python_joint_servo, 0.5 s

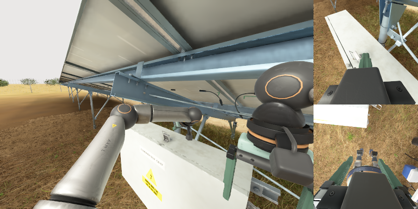R joints 131 3 -92 79 -49 97 -102, 344 45 1234, 0 0 -100, 0 -100 0, 80. L joints -54 146 51 75 -110 85 -85, 609 419 1193, 39 69 -62, 87 -48 1, 0. Torso joints 392. Camera 105 66 1467, 69 70 -20, 71 -70 0
right.servo_j([2.289, 0.052, -1.605, 1.384, -0.863, 1.700, -1.774])
right.gripper.move(0.080)
left.servo_j([-0.948, 2.548, 0.893, 1.302, -1.915, 1.486, -1.476])
left.gripper.move(0.000)
torso.move(0.392)

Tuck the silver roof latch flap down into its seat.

left.servo_j([-0.991, 2.470, 0.831, 1.302, -1.967, 1.355, -1.488])
